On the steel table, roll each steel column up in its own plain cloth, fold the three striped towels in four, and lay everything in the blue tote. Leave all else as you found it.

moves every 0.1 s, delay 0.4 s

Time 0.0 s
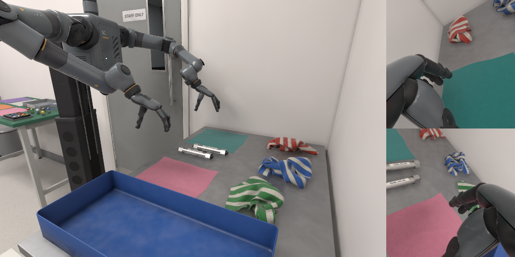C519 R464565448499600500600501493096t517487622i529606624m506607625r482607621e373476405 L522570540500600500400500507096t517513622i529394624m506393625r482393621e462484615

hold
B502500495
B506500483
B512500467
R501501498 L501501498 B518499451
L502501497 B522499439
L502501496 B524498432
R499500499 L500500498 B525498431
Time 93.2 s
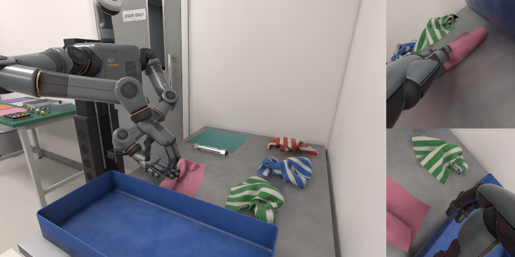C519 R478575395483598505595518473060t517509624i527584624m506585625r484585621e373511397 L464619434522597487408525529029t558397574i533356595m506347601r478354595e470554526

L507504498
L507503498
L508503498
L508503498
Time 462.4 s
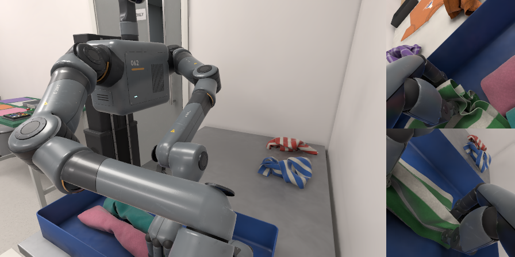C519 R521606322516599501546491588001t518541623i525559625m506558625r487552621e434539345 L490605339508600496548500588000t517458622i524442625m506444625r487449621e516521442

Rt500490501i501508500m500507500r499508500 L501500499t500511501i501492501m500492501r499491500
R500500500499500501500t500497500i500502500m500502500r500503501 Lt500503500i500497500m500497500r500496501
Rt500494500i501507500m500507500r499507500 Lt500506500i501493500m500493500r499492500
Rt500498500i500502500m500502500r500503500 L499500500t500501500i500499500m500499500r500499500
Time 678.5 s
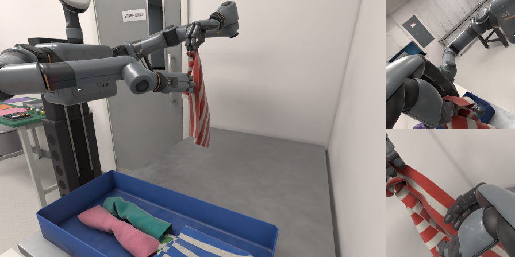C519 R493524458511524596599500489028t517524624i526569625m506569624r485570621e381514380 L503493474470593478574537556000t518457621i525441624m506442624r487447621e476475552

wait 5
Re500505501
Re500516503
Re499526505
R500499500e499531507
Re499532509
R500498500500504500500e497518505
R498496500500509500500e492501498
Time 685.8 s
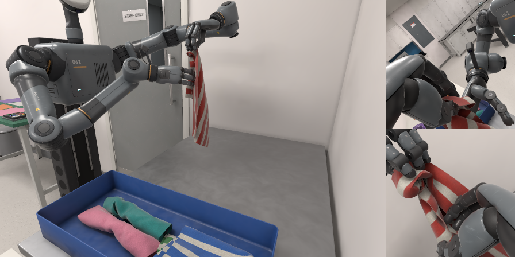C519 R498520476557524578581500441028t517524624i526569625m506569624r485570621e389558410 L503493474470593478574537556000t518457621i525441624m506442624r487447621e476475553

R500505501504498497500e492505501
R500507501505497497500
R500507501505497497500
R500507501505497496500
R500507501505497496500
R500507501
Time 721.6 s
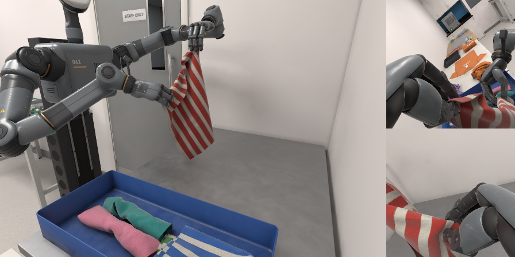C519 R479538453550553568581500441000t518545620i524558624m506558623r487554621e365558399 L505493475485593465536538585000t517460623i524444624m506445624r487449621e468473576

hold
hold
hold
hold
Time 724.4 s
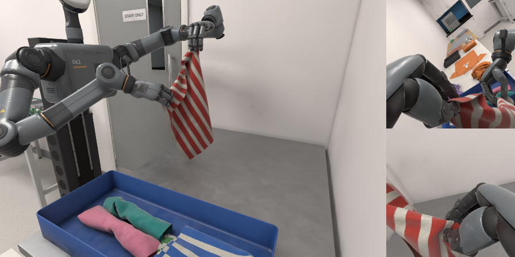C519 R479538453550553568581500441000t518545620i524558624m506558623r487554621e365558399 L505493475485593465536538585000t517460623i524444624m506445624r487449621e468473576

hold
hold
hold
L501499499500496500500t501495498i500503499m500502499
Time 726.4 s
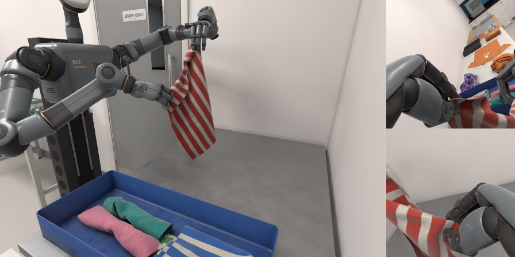C519 R479538453550553568581500441000t518545620i524558624m506558623r487554621e364558399 L507493473492591460516541590000t517460623i524445624m506447624r487450621e464472581

Lm500506497
hold
Li499514495
hold
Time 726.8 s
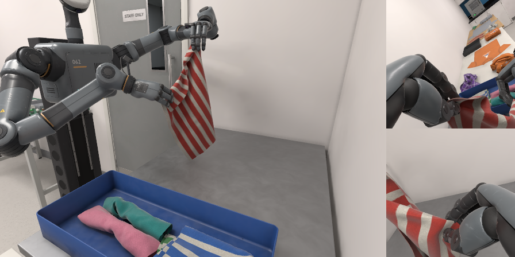C519 R479538453550553568581500441000t518545620i524558624m506558623r487554621e364558399 L506493473492591460516541590000t517459623i524445625m506447624r487451621e464472581

Lr500501500
Lt503477490i499514494m500506497
hold
hold
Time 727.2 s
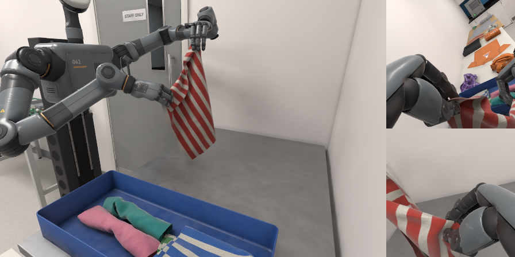C519 R479538453550553568581500441000t518545620i524558624m506558623r487554621e364558399 L506493473492591460516541590000t517460623i524445625m506447624r487451621e464472581

hold
R503504501
R506509502t502513494i499487495m500495498
R508511503t500502500i499494498m500498500r500503500
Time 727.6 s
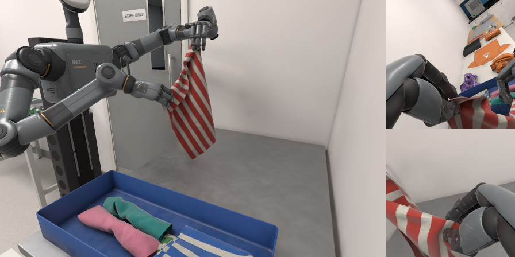C519 R479538453550553568581500441000t518545620i524558624m506558623r487554621e364558399 L506493473492591460516541590000t517460623i524446625m506448624r487452621e464472581

R508511503t499492503i500499500m500500501r500505500
R508510502t499490503i500501500m500501501
R507509502t500487503i500504501m500504501r500505500
R504506501r500504500
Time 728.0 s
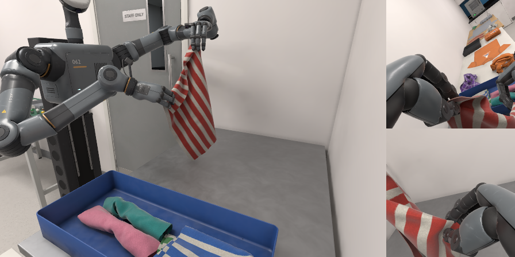C519 R481541453550553568581500441000t518545620i524558624m506558623r487554621e365559399 L506493473492591460516541590000t517460623i524446625m506448624r487452621e464472581

R501502500t500496500i500503500m500503500
hold
Rt500499500i500502500m500501500r500502500
Rt500497500i500503500m500503500r500503500
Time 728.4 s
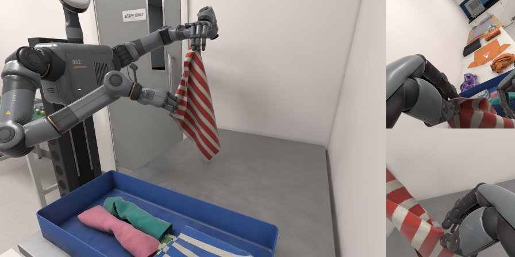C519 R484545454550553568581500441009t517534624i525560625m506560625r486560621e366560401 L506493473492591460516541590000t517460623i524446625m506448624r487452621e464472581

R500501500
hold
Rt500498500i500502500m500502500r500502500
R499500499t500497500i500503500m500503500r500503500
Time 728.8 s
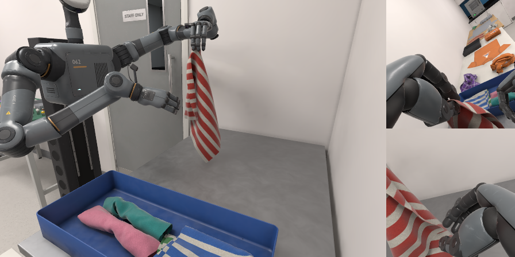C519 R484545454550553568581500441014t517531623i525562625m506562625r486563621e366561402 L506493473492591460516541590000t517460623i524446625m506448624r487452621e464472581

hold
hold
Rt500498500i500503500m500502500r500502500
Rt500497500i500503500m500503500r500503500
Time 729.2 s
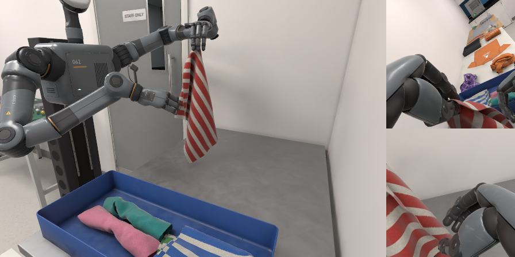C519 R484546454550553568581500441020t517528623i525565625m506565625r486565621e366561402 L506493473492591460516541590000t517460623i524446625m506448624r487452621e464472581

R500501500
hold
Rt500498500i500502500m500502500r500502500
Rt500497500i500503500m500503500r500503500
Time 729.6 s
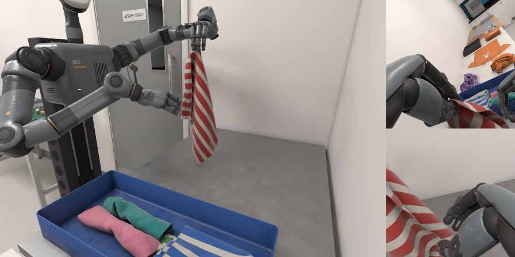C519 R484546454550553568581500441026t517526623i525568625m506568625r486568621e366561402 L506493473492591460516541590000t517460623i524446625m506448624r487452621e464472581

Rt500497500
hold
R499500498
R499500490500499500500
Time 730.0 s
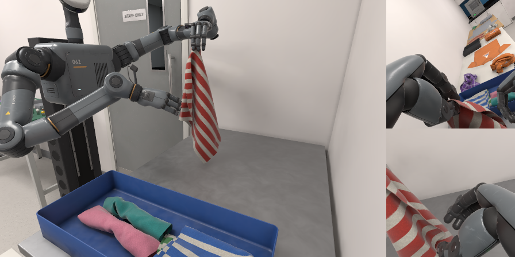C519 R484546454550553568581500441032t517523623i526571625m506571625r485571621e366561402 L506493473492591460516541590000t517460623i524446625m506448624r487452621e464472581

R499499481500498500500
R499499477500498501500e490485483
R498499476500498501500
R499499476500497500500
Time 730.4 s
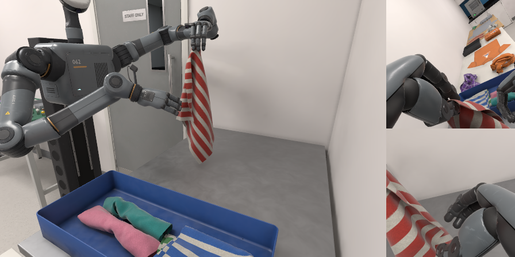C519 R484546453550553569581500441035t517521623i526573625m506573625r485573621e366561402 L507493473492591460516541590000t517460623i524446625m506448624r487452621e464472581

R499500477500497500500t500501500i500499500m500499500r500499500
R499499477500498500500
R498499479500498500500
R499499487
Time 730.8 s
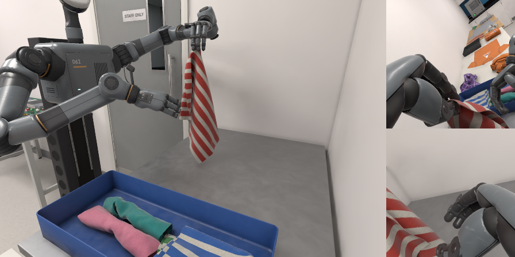C519 R483546443548553570583500444035t517521623i526573625m506573625r485573621e362555396 L506493473492591460516541590000t517460623i524446625m506448624r487452621e464472581

R500499495
hold
L500500501
hold
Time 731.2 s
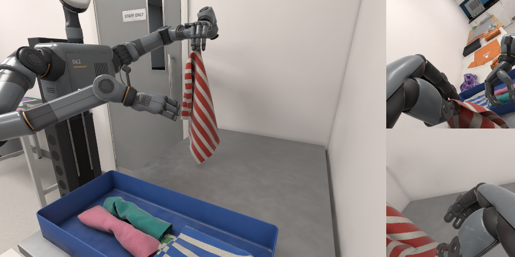C519 R483545434545553572584500446034t517522623i526572625m506572625r485572621e358549390 L506493473492591460516541590000t517460623i524446625m506448624r487452621e464472581

hold
hold
R500501501
hold
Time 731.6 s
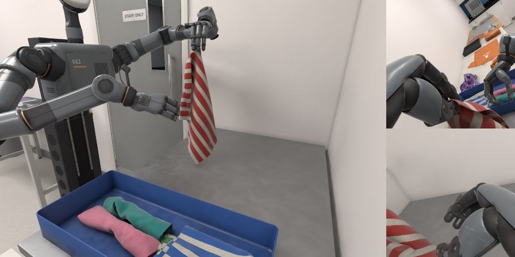C519 R483545434545553572584500446034t517522623i526572625m506572625r485572621e357549390 L507493473492591460516541590000t517460623i524446625m506448624r487452621e464472581

hold
hold
hold
hold
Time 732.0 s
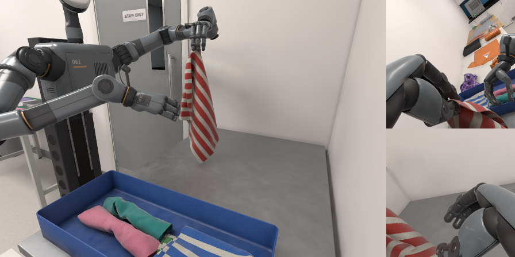C519 R483545434545553572584500447034t517522623i526572625m506572625r485572621e357549390 L506493473492591460516541590000t517460623i524446625m506448624r487452621e464472581

hold
hold
hold
hold
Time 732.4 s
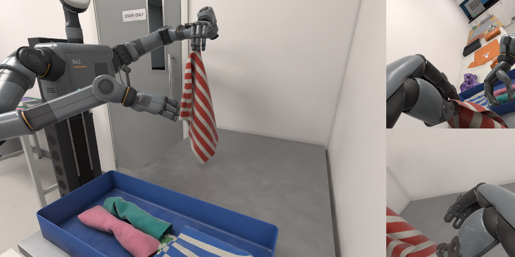C519 R483545434545553572584500446034t517522623i526572625m506572625r485572621e357549390 L506493473492591460516541590000t517460623i524446625m506448624r487452621e464472581

hold
hold
hold
hold
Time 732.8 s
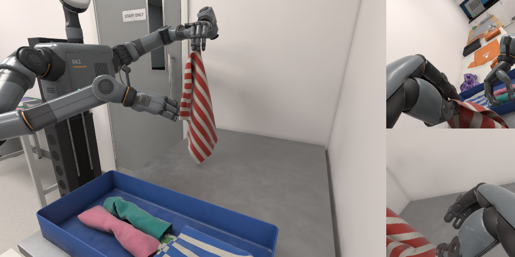C519 R483545434545553572584500446034t517522623i526572625m506572625r485572621e357549390 L506493473492591460516541590000t517460623i524446625m506448624r487452621e464472581

hold
hold
hold
hold
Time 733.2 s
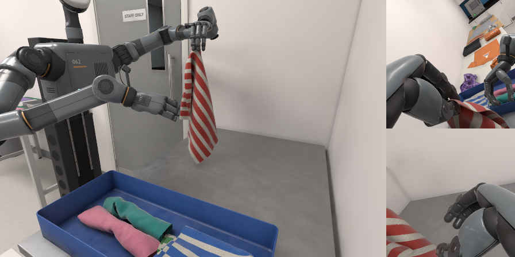C519 R483545434545553572584500446034t517522623i526572625m506572625r485572621e357549390 L506493473492591460516541590000t517460623i524446625m506448624r487452621e464472581

hold
hold
hold
hold
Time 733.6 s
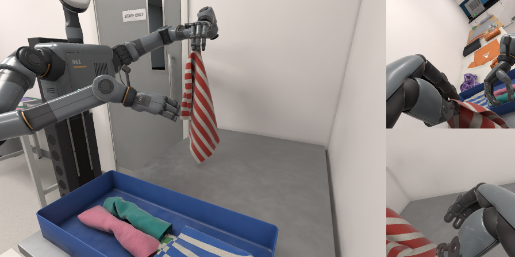C519 R483545434545553572584500446034t517522623i526572625m506572625r485572621e357549390 L506493473492591460516541590000t517460623i524446625m506448624r487452621e464472581

hold
hold
hold
hold
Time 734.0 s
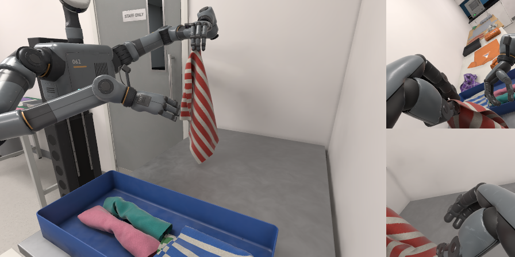C519 R483545434545553572584500446034t517522623i526572625m506572625r485572621e357549390 L506493473492591460516541590000t517460623i524446625m506448624r487452621e464472581

hold
hold
hold
hold
